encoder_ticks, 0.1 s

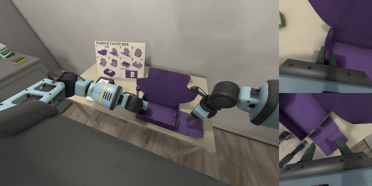R joints 120 39 -112 111 84 -65 12, 474 -159 122, 12 8 -99, 87 -49 7, 69. L joints 93 36 -104 112 27 -71 93, 510 135 32, 60 -2 -80, -2 -100 1, 9. Torso joints 445. Base. Head 20 50. Camera 163 26 574, 61 22 -76, 34 -94 0
3409,2493,769,3309,3002,1309,2181,69,3107,2455,861,3323,2352,1241,3111,9,445,0,0,2048,2276,2616

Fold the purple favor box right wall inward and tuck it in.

3418,2563,758,3356,2955,1327,2328,63,3103,2457,858,3321,2334,1249,3115,7,442,0,0,2048,2276,2616
